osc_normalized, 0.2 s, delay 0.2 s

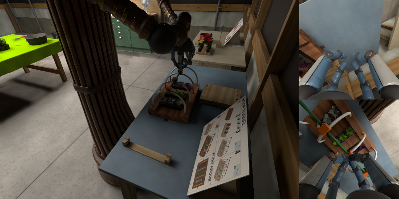R 441 181 1043, 0 -1 -100, -10 99 -1, 6, tips 0 -13 177, 12 0 177, 0 12 177, -12 0 177. L 432 458 999, 35 21 -91, -38 92 6, 26, tips 0 23 179, 23 0 179, 0 -23 179, -23 0 179. Base. Camera 679 -824 1510, -35 73 -58, 91 40 -4

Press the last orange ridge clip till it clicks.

[0.005, 0.000, -0.010, 0.000, 0.000, 0.000, 0.94, 0.000, -0.008, 0.014, 0.010, 0.001, 0.014, 0.000, 0.019, 0.008, -0.010, -0.006, 0.009, 0.000, 0.000, 0.000, 0.000, 0.000, 0.000, 0.73, 0.000, 0.000, 0.000, 0.000, 0.000, 0.000, 0.000, 0.000, 0.000, 0.000, 0.000, 0.000, 0.000, 0.000, 0.000]
